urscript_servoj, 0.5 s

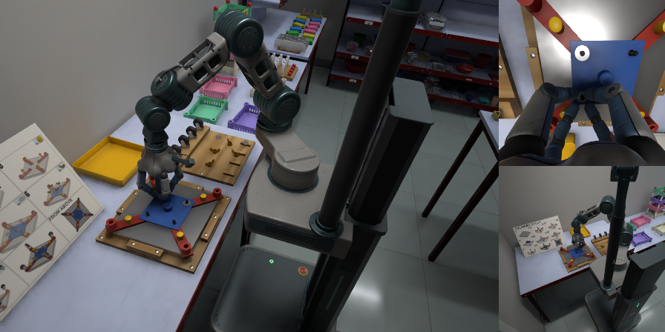R joints 51 -99 27 107 0 46 3, 421 158 57, 0 0 -100, 71 70 0, 22, tips 0 -21 157, 20 0 157, 0 20 158, -20 0 158. Torso joints 594. Base. Camera 24 777 754, 17 -75 -63, -95 -29 9
servoj([0.8847, -1.7259, 0.4738, 1.8590, -0.0016, 0.8083, 0.0607])
rq_move(220)
set_thumb([0.000, -0.021, 0.157])
set_index([0.020, 0.000, 0.157])
set_middle([0.000, 0.020, 0.158])
set_ring([-0.020, 0.000, 0.158])
set_torso([0.594])
set_base([0.000, 0.000, 0.0000])

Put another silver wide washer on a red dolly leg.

servoj([0.9861, -1.7212, 0.3368, 1.9686, -0.0019, 0.8354, -0.0451])
set_thumb([0.000, -0.020, 0.158])
set_middle([0.000, 0.021, 0.158])
set_ring([-0.021, 0.000, 0.158])
set_base([0.000, 0.000, -0.0003])
